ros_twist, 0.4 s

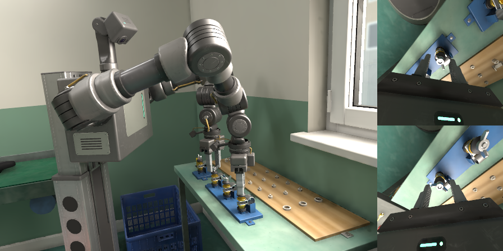R 499 -99 91, 1 0 -100, 12 99 0, 47. L 398 96 91, 0 0 -100, 52 85 0, 47. Base. Camera 481 -899 455, -17 97 -19, 98 16 -7

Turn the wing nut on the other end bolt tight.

right_twist: {linear: {x: -0.001, y: -0.001, z: 0.000}, angular: {x: 0.00, y: 0.00, z: 0.02}}
right_gripper: {position: 0.007}
left_twist: {linear: {x: -0.001, y: 0.001, z: 0.000}, angular: {x: 0.00, y: 0.00, z: 0.01}}
left_gripper: {position: 0.007}
cmd_vel: {linear: {x: 0.000, y: 0.000}, angular: {z: 0.000}}
